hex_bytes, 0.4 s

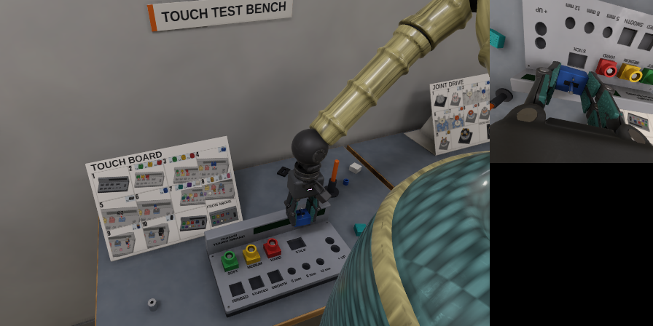R 151 655 615, 1 100 1, -97 1 -24, 47. Base. Camera 799, -1 61 79, 100 1 0

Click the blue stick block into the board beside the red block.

8A6873AE37FF7E5717AA5800800800
